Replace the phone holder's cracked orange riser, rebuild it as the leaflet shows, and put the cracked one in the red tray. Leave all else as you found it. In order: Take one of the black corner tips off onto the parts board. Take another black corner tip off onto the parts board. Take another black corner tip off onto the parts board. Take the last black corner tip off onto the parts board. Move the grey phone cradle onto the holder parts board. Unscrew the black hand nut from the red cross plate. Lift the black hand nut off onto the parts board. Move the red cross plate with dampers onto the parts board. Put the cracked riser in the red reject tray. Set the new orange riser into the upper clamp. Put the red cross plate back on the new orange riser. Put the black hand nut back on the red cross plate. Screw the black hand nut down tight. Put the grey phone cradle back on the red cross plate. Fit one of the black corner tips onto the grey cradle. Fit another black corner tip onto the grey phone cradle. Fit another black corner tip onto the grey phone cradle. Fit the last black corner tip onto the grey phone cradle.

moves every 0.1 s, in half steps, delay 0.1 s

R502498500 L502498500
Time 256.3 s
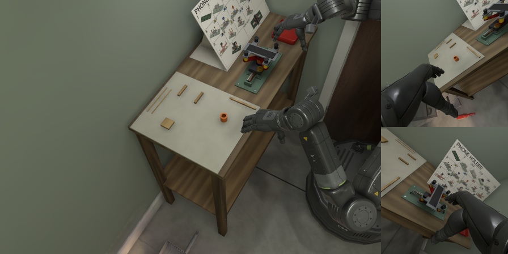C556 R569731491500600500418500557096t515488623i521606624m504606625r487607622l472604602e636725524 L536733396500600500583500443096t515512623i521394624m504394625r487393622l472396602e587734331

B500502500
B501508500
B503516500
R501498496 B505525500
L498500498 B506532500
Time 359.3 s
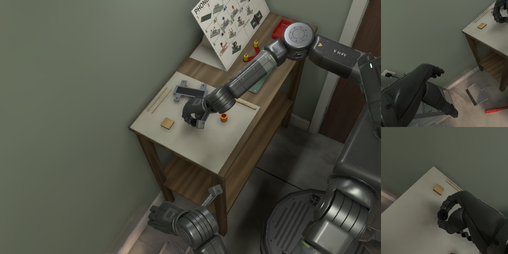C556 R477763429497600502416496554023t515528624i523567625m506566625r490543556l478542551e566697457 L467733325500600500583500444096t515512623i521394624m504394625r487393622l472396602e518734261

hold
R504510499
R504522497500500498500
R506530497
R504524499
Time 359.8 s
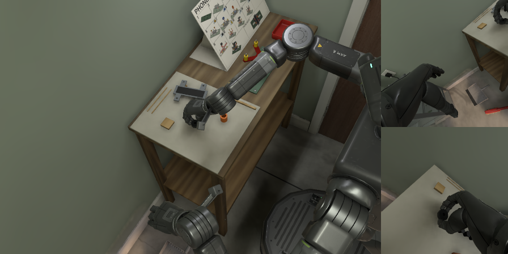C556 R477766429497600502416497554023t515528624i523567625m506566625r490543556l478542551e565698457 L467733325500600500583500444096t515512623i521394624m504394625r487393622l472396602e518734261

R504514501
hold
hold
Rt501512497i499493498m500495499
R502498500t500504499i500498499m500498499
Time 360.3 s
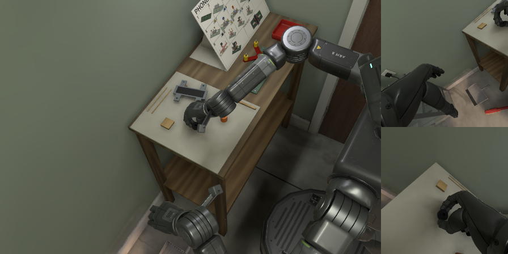C556 R478769429497600502416497554023t515528624i523567625m506566625r490543556l478542551e565700457 L467733325500600500583500444096t515512623i521394624m504394625r487393622l472396602e518734261

Rt500499500i500501500m500501500
Rt500499500i500501500m500501500
Rt500499500i500502500m500502500
R504492501t500498500i500502500m500503500
R504470501t500493500i500505500m500506500r500499501l500499501
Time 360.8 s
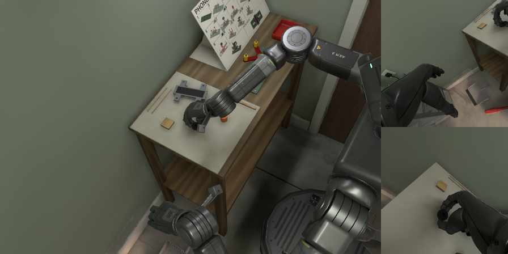C556 R478769429498600502416497554028t515526624i524569625m506569625r490543556l478542551e565700457 L467733325500600500583500444096t515512623i521394624m504394625r487393622l472396602e518734261

R505442505t500488500i500511500m500510500r500499504l500500503e506462503
R514410514t500485500i500515500m500514500l500499504
R525392525t500486500i500514500m500514500r500499507
R534386535i500508500l501498504
R541390542r500499504e544442534
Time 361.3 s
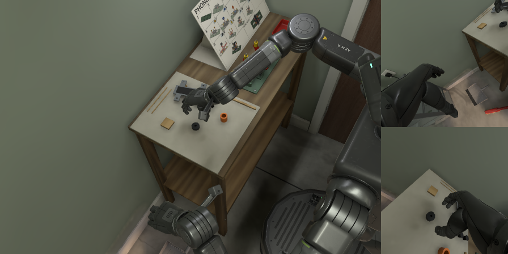C556 R480751432497600502416496554063t515508625i524587625m506586626r490541563l478541555e569691460 L467733325500600500583500443096t515512623i521394624m504394625r487393622l472396602e518734261

R555408555500500500500l501499503e559450546
R570434571r500500501e572460555
R582464585
R587484592l500500501
R587496590
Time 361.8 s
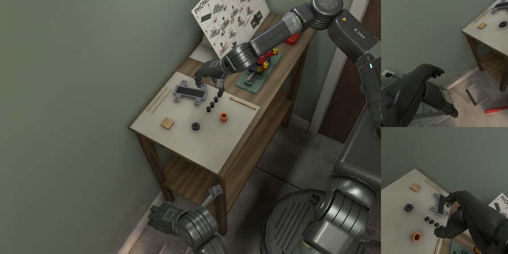C556 R496734448497600502416496554068t515506624i524588625m506588625r490540566l479539559e585681472 L467733325500600500583500444096t515512623i521394624m504394625r487393622l472396602e518734261

R587498590e600504553
R587498590
R587498592
R587500592
R587498592502500500500e608518526
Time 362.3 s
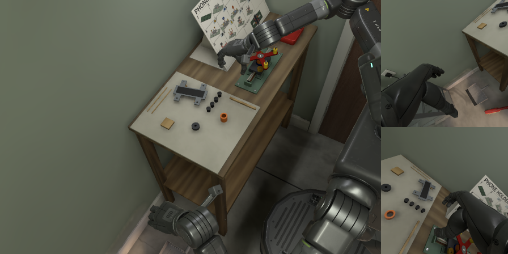C556 R517734470497600502416496554068t515506624i524588625m506588625r490540566l479539560e610683486 L467733325500600500583500444096t515512623i521394624m504394625r487393622l472396602e518734261

R589498592e605518517
R589500590e607522512
R585516590e600532507
R578532583e589534501
R560548564e565530498
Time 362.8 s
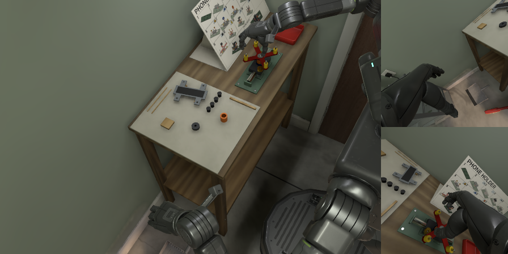C556 R537736492496600503416495554068t515506624i524588625m506588625r490540566l479539560e636689490 L467733325500600500583500443096t515512623i521394624m504394625r487393622l472396602e518734261

R539550541
R520534519
hold
R502500500
hold
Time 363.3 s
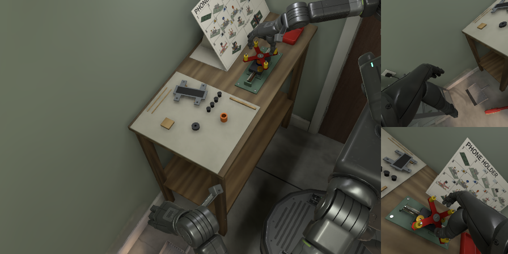C556 R545744499497600503416496554068t515506624i524588625m506588625r490540566l479539560e646694490 L467733325500600500583500444096t515512623i521394624m504394625r487393622l472396602e518734261

hold
R500498500
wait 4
R500498498
R498500498
hold
hold
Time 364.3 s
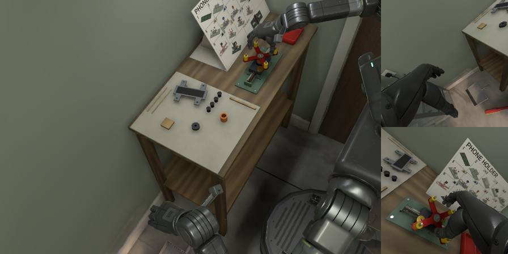C556 R544744499497600503416496554068t515506624i524588625m506588625r490540566l479539560e646694490 L467733325500600500583500444096t515512623i521394624m504394625r487393622l472396602e518734261

hold
R500516502t500503500i500497500m500497500
R500534502t500508500i500491500m500492500
R500546500t500512500i500487500m500488500
R500542500t500511500i500488500m500488500
R500526500t500510500i500488500m500488500
